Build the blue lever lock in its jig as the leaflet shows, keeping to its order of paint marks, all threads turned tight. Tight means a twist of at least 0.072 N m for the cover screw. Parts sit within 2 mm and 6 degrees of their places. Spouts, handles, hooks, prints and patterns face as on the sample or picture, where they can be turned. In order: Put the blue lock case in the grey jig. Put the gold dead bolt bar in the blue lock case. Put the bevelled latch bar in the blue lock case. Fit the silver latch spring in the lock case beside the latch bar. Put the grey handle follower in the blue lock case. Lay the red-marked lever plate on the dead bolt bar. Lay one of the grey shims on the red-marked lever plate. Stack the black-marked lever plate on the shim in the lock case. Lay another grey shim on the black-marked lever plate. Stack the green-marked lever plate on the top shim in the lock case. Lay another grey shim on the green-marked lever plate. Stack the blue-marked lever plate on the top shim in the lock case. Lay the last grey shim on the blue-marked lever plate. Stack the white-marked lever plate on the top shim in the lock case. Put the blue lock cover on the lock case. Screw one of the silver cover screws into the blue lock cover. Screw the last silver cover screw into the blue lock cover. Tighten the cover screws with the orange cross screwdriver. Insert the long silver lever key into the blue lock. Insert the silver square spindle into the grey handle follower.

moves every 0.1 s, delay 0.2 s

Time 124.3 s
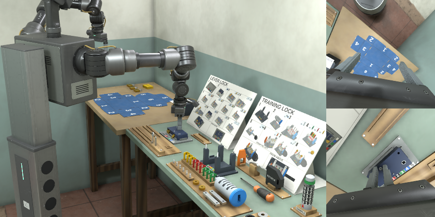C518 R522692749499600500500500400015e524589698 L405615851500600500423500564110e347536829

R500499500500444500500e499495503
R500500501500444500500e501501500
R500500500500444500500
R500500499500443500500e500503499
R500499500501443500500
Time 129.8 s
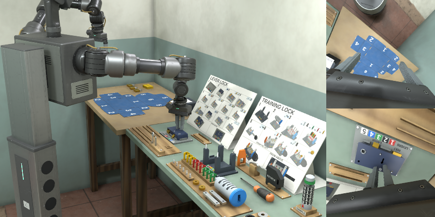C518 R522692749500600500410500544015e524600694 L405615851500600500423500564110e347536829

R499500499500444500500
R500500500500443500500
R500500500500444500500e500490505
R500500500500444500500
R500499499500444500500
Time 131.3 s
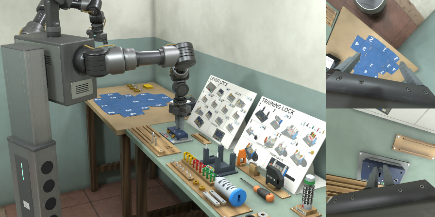C518 R522692749500600500584500446015e523586700 L405615851500600500423500564110e347536829

R500500500501444500500e501502498 Le500500499
R500500500501444500500e500501499 Le501500499
R500500499500444500500
R500499500500443500500e501500500
R499500501500443500500
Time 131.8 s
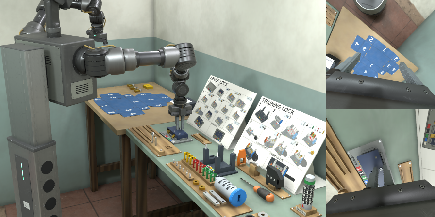C518 R522692749500600500590500543015e524587699 L405615851500600500423500564110e347536829

R500500500500444500500
R500500500500447500500
R500499500500466500500
hold
R500500499500498500500
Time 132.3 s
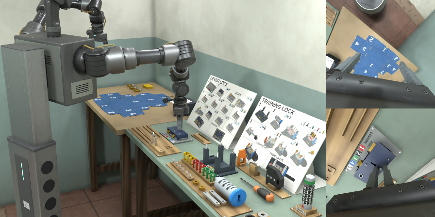C518 R522692749500600500517500599015e523585701 L405615851500600500423500564110e347535829

hold
R500500500
R500500500500512500485
R500500500500533500500
R500500500500550500500
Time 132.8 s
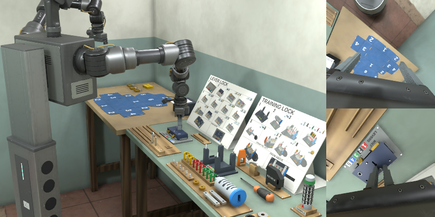C518 R522692749499600500513500599015e523584701 L405615851500600500423500564110e347535829

R500500500500556500500
R500500500500556500500
R500500500500557500500e502509496
R499500500500557500500
R499500499500556500500
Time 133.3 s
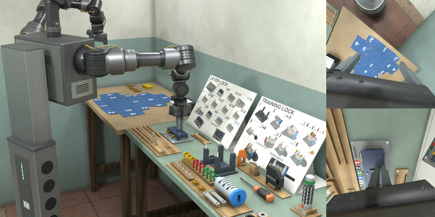C518 R522692749500600500585500552008e524589698 L405615851500600500423500564110e347535829

R499500499500556500500
R499500500500557500500
R499500500500557500500
R499500500500557500500e500507497
R499500500500556501500
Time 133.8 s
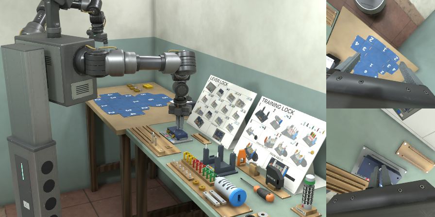C518 R522692749500600500590500455008e524594696 L405615851500600500423500564110e347536829

R499500500500556501500
R499499500500557501500
R499499500500556500500
R499499500500557500500
R499499500500557500500e500500500
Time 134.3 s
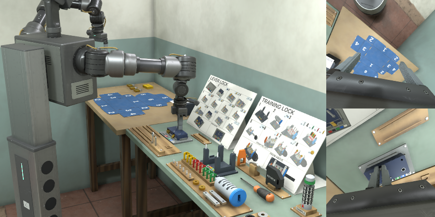C518 R522692749500600500510500401008e525599694 L405615851500600500423500564110e347536829

R499499501500557500500
R499499501500557500500e500497501
R499499501500557501500e500497501
R499499501500557501500
R499499501500556500500e500499500
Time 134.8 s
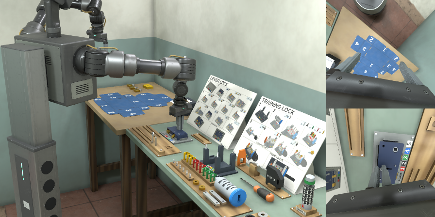C518 R522692749500600500421500439008e524600693 L405615851500600500423500564110e347536829

R500499501501557500500e501497500
R500499501501556500500
R500499501500557500500e500499500
R500499501500556500500
R500499501500557500500
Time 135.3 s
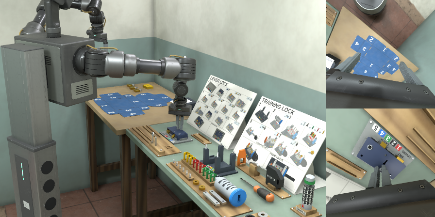C518 R522693749500600500406500534008e525600693 L405615851500600500423500564110e347536829

R500499501500545500500
R500499501501524500500e500502500
hold
hold
hold
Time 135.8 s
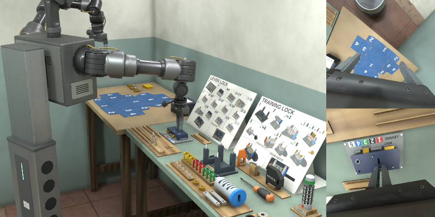C518 R522693749500600500451500587008e524602693 L405615851500600500423500564110e347536829

R500499500500477500510
R500499500500455500507
R500499500500444500500e501490503
R500500500500443500500
R500500500500443500500
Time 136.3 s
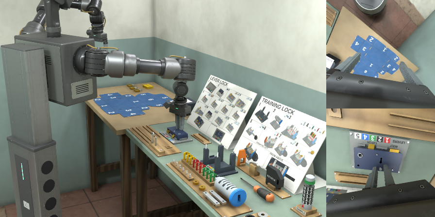C518 R522692749500600500421500561018e524601693 L405615851500600500423500564110e347536829

R500500500500443500500e499490503
R500500499501443500500
R500500499501443500500
R499501499500443499500e500489505
R500499501500443499500
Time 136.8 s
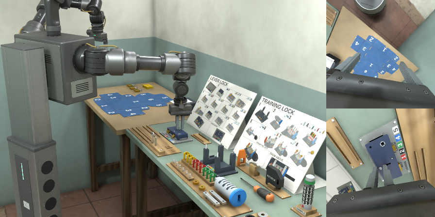C518 R522692749499600501406500466015e524596695 L405615851500600500423500564110e347535830

R500499500500443500500
R500499500500444500500
R500500500500444500500
R500500500500444500500e498488507
R500499500500444500500
